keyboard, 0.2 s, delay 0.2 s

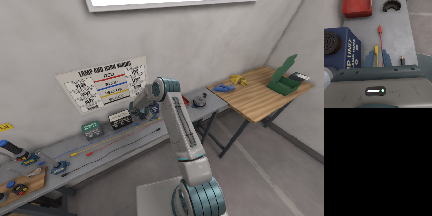R -49 721 637, 56 76 33, 51 0 -86, 25. Camera 778, 0 70 71, 100 0 0

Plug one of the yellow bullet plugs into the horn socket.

> f5 w3
